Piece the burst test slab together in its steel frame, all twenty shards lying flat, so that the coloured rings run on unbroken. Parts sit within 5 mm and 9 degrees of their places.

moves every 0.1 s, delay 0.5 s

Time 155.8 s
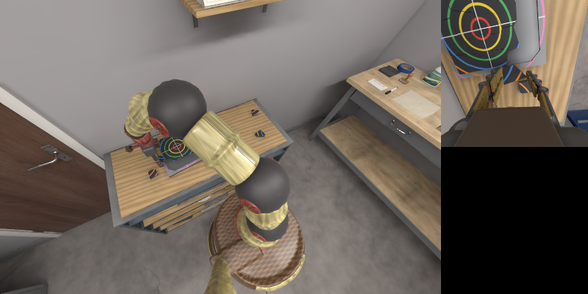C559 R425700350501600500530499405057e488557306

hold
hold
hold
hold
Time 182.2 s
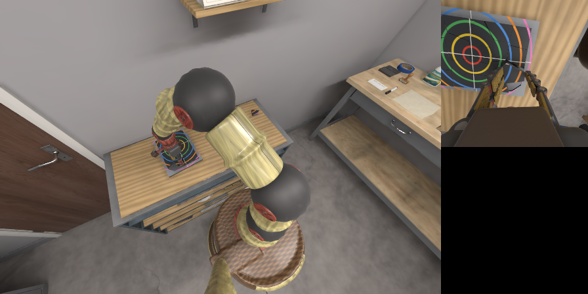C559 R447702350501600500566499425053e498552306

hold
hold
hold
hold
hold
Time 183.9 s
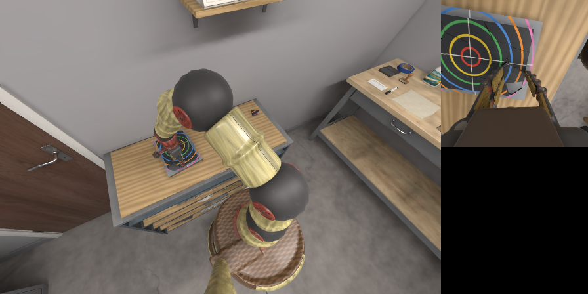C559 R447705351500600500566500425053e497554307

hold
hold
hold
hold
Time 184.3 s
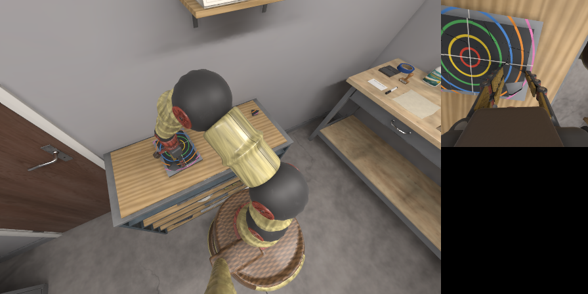C559 R447706351500600500566500425055e497554307

hold
R504491501
R509484505
R523485518500496500500
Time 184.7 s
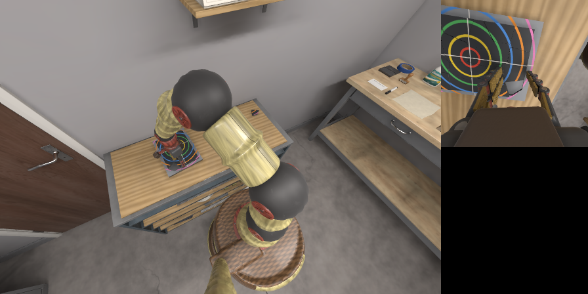C559 R447706351500600500566500425060e497554307

R539492531500492500500
R549497540500483500500
R551498543500475500500
R550499541500467499500
R548499539501463499500
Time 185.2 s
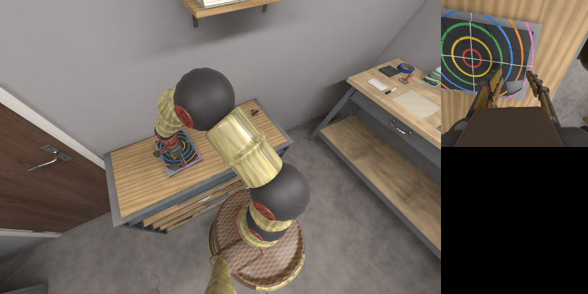C559 R450702353500600500567500426059e501552307

R546499538501461499500
R546498538501460499500
R546499538501460499500
R546499538501460499500
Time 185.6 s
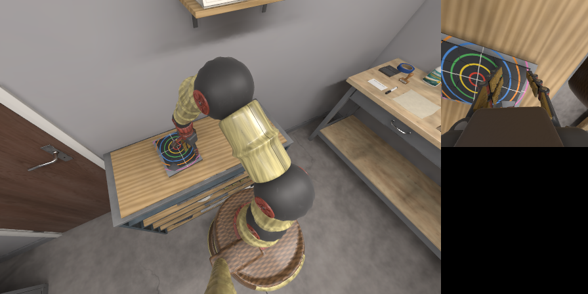C559 R468701369499600499585500447059e510552315

R546498537501461499500
R546498538501461499500
R546499538501460499500
R546499538501460499500
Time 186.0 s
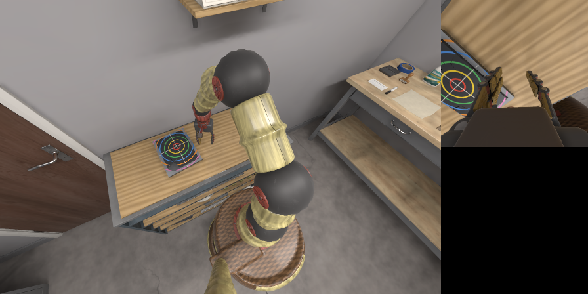C559 R487701385499600499600501501059e518553323

R545499538501461499500
R545498537501461499500
R545499537501460499500
R545498538501460499500
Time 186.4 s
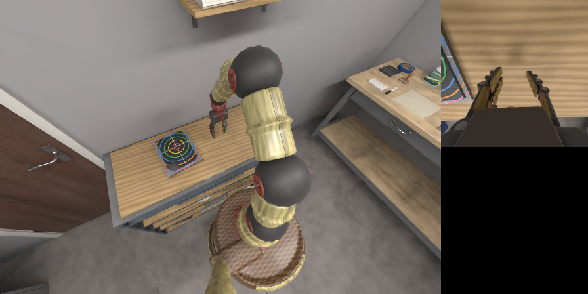C559 R506701401499600499583502555059e526557331

R545499537501461499500
R545498538501462500500
R547499539501466500500
R548499540501471499500
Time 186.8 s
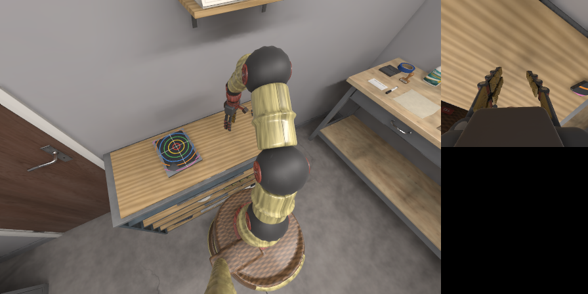C559 R525701417499600498540502592060e534562340

R543501536501480499500
R535503529501488499500
R523506519
R512506510
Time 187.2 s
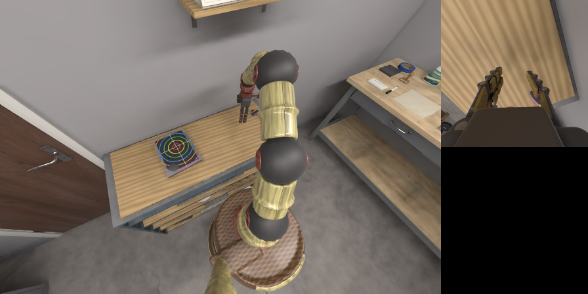C559 R546701435499600498479502598059e544571350

R503504502
R500499500501500500500
R499498498
hold
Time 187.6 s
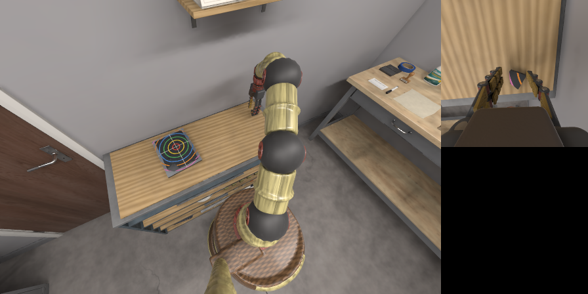C560 R561703447499600498460502592059e551581357

hold
hold
hold
R498498498
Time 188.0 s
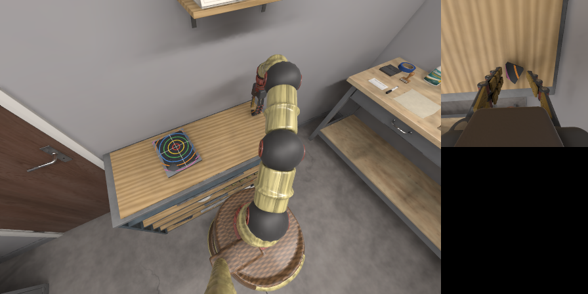C559 R563705449499600498459501591060e552582358

hold
hold
hold
R499502499
R499507499501500500500
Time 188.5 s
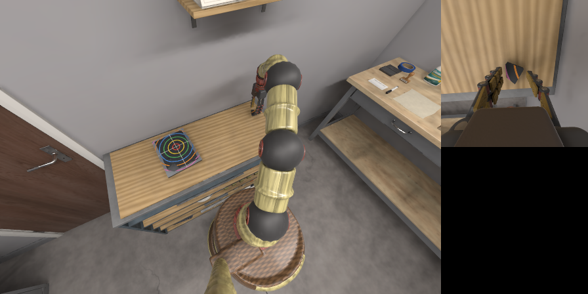C559 R562705449499600499460501591059e551582358

R499508499
R499506498500500500482
R499503498
R500501498
R500499499
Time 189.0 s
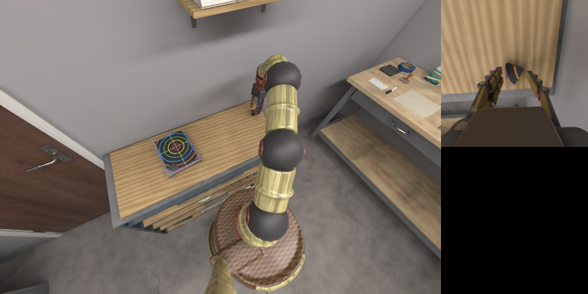C559 R562707449499600499460501591059e551583359

hold
hold
hold
hold
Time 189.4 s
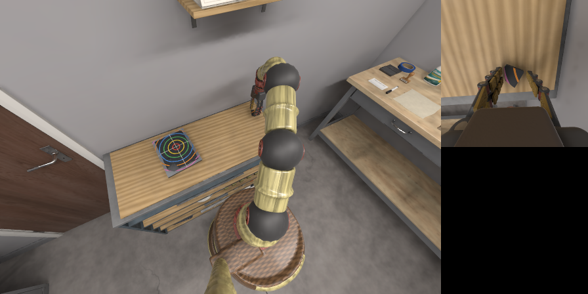C559 R562709449499600499460501591060e551584359

R499488498
R497478496501500500493
R484472485501501500504
R468475471500502500500
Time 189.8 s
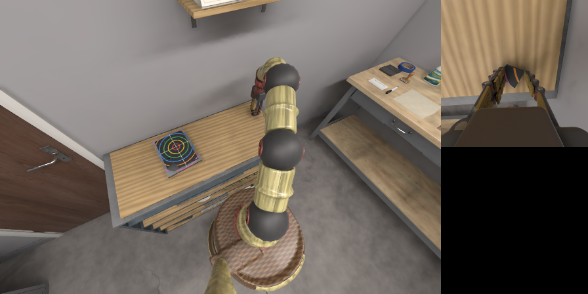C559 R562709449499600499460501591047e551584360

R455483462499503499500
R450492458499505500500
R448499457499507500500
R449499457499508501500
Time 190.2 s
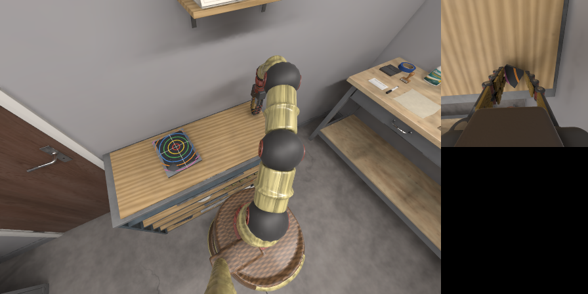C560 R561704447499600500460500592047e550579355

R449498456499509501500
R449498456500510501500
R448498455500510500500
R448498456499509500500
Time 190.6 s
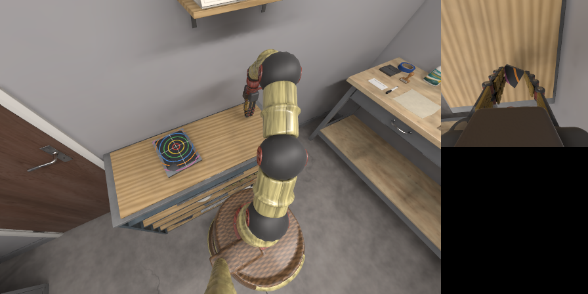C559 R540699431500600500467500594047e540566346

R448499456499509501500
R448499456499509501500
R449499456499510501500
R449498457499510501500
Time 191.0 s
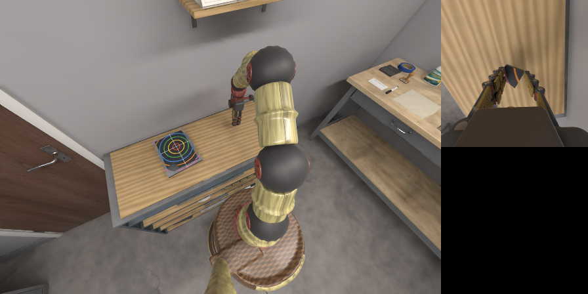C559 R522699415500600500478500598047e530558335

R449499457499509501500
R449499456499509501500
R448498457500509501500
R449498457500510501500
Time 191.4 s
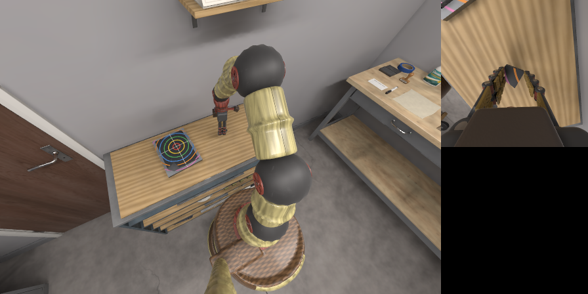C559 R497699395501600500494500600047e521554325

R449498457499510501500
R449499456499509501500
R449499457499507501500
R451499458499506501500
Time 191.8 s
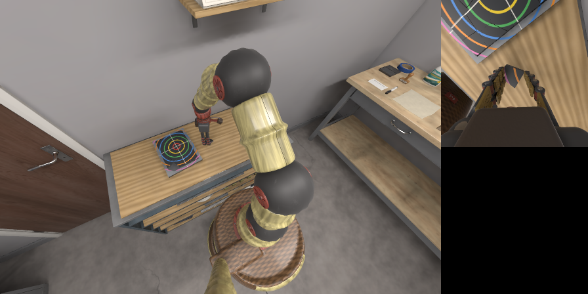C559 R476699377501600500507500600047e512551316

R456500462
R464502469499502502500
R476504480
R486505489
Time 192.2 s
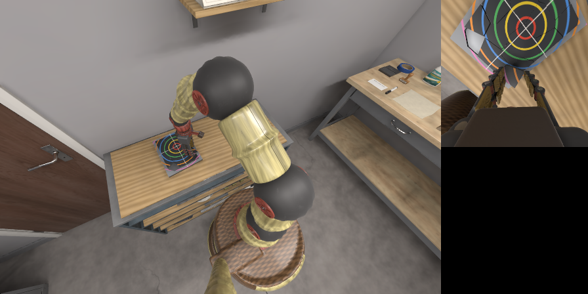C559 R457699361502600501519499598047e502551308

R495503496
hold
R501498500
R501498499
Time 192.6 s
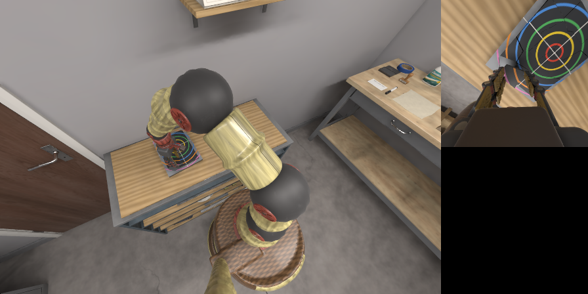C559 R441700347501600500524499597047e495552303

hold
hold
R502499500
R503499501
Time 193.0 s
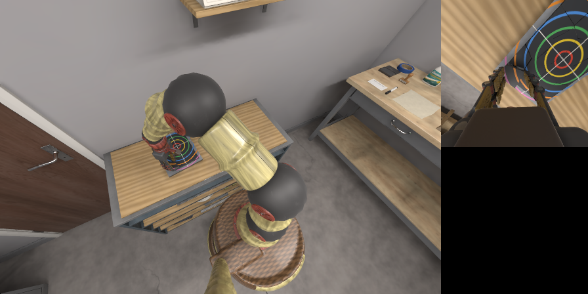C559 R438701345500600500524500597047e494553303

hold
hold
hold
hold
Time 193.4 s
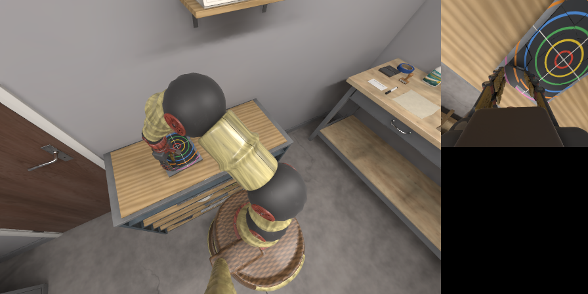C559 R438702345500600500524500597047e494553303

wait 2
R502500499
R503502499
R503504499
R502504500
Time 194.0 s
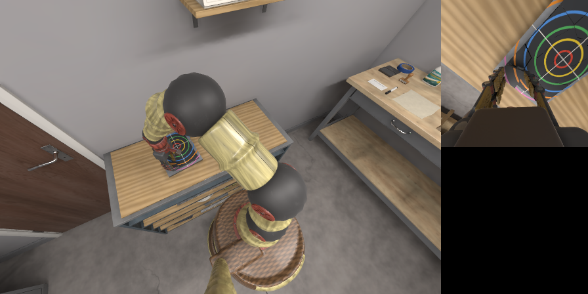C559 R438702345500600500524500597047e494553304

R501504501
R501503502
R501502501
R501501500
hold
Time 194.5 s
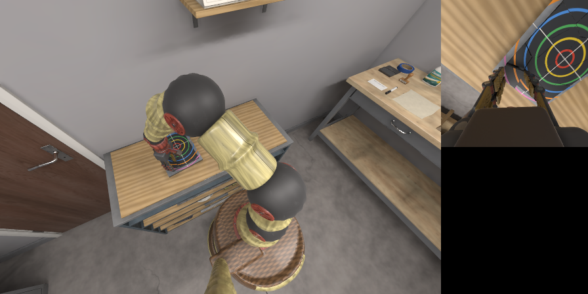C559 R439704345500600500524500597047e493554304

R502499500500500500510
R502499500500500500506
hold
R501498499
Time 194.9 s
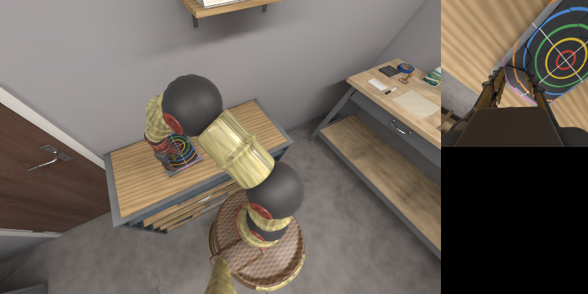C559 R439705346500600500524500597047e493555305

hold
hold
hold
hold
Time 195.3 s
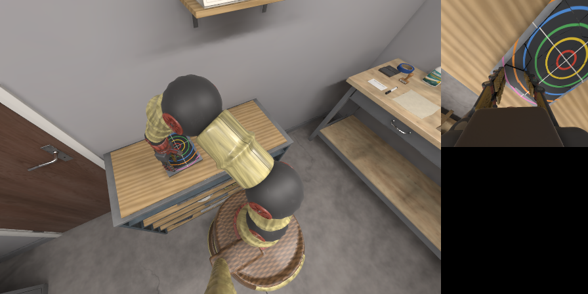C559 R439706346501600500524500597047e492555305

R501488500
R501475501
R497460509
R493453520500500500540
R484461538500500500540
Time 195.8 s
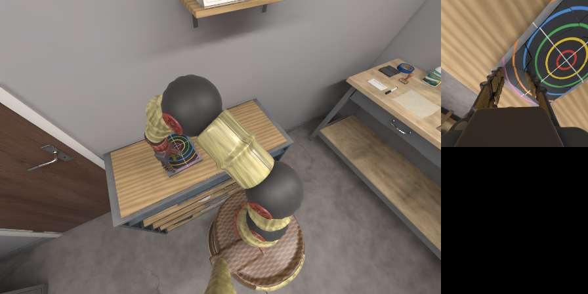C559 R439706346501600500524500597053e492555305

R478477552499501500540
R477491554499501500540
R480497548500500500540
R487498532501500501540
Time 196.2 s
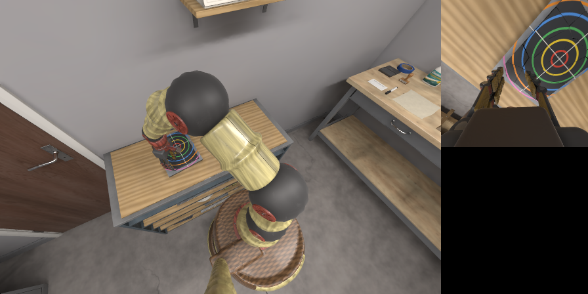C559 R437694348500600500524500597053e497550303

R493497519502500501540
R498497507501500501540
R501498502501500500540
R501498501501500500540
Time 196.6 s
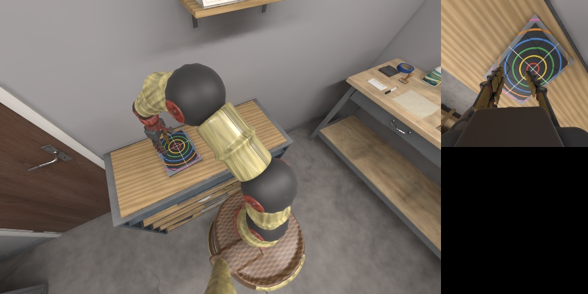C559 R428686370501600498524502597061e492556313

R501498500501500500537
hold
hold
hold
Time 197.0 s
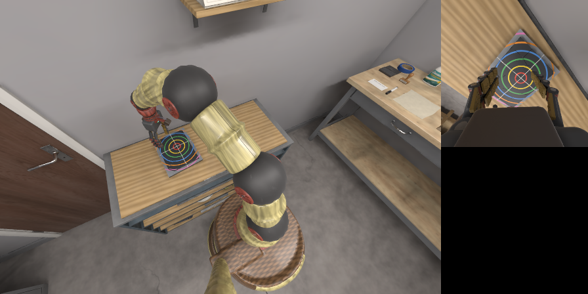C559 R425686376500600499524501597095e490558316

hold
R501499500
hold
hold
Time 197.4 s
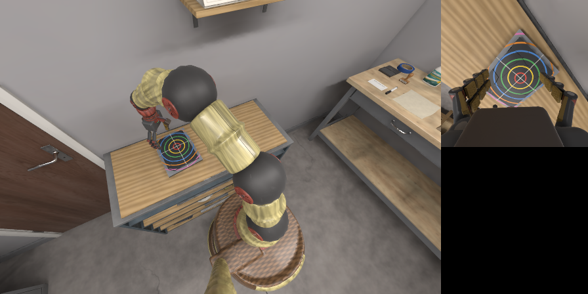C559 R425686376500600500524500597126e490558316

hold
hold
hold
hold
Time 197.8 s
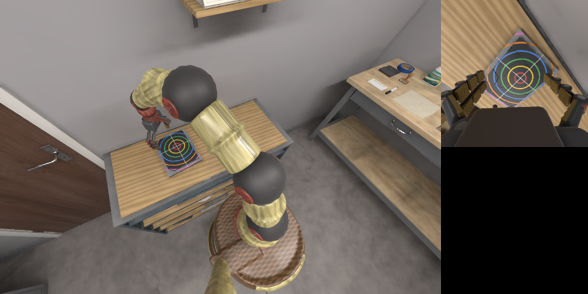C559 R425686376500600500524500597132e490558316

hold
hold
hold
hold
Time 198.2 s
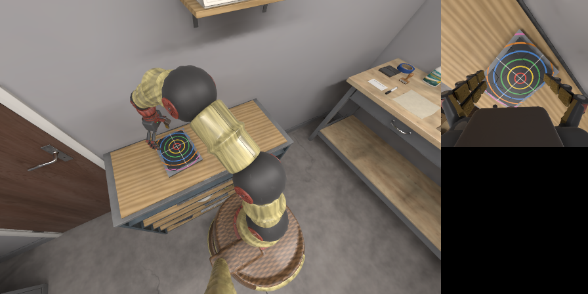C559 R425686376500600500524500597132e490558316

hold
hold
hold
hold
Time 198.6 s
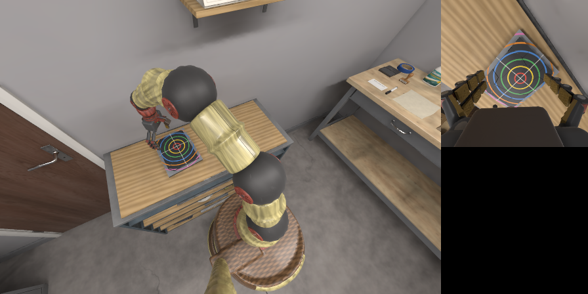C559 R425686376500600500524500597132e490558316

done
